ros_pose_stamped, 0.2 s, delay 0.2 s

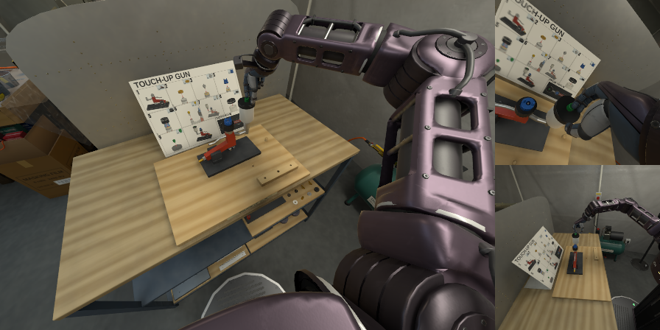R 594 -190 1115, 1 5 -100, 100 -3 1, 27, tips 12 19 104, 19 58 104, 6 59 105, -8 34 55, -18 33 50. Base. Camera 123 -26 1380, 61 -20 -77, -31 -95 0
pose: {position: {x: 0.5942, y: -0.1897, z: 1.1152}, orientation: {x: -0.718, y: -0.695, z: -0.020, w: 0.015}}
gripper: {position: 0.0270}
thumb: {thumb_x: 0.0124, thumb_y: 0.0190, thumb_z: 0.1041}
index: {index_x: 0.0193, index_y: 0.0580, index_z: 0.1043}
middle: {middle_x: 0.0055, middle_y: 0.0593, middle_z: 0.1048}
ring: {ring_x: -0.0085, ring_y: 0.0339, ring_z: 0.0553}
little: {little_x: -0.0178, little_y: 0.0332, little_z: 0.0498}
base: {forward: 0.0000, left: 0.0000, turn_left: 0.000}

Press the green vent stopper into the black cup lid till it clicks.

pose: {position: {x: 0.5934, y: -0.1898, z: 1.0974}, orientation: {x: -0.718, y: -0.696, z: -0.016, w: 0.018}}
gripper: {position: 0.0285}
thumb: {thumb_x: 0.0122, thumb_y: 0.0189, thumb_z: 0.1041}
index: {index_x: 0.0204, index_y: 0.0607, index_z: 0.1061}
middle: {middle_x: 0.0055, middle_y: 0.0598, middle_z: 0.1045}
ring: {ring_x: -0.0085, ring_y: 0.0339, ring_z: 0.0546}
little: {little_x: -0.0175, little_y: 0.0332, little_z: 0.0500}
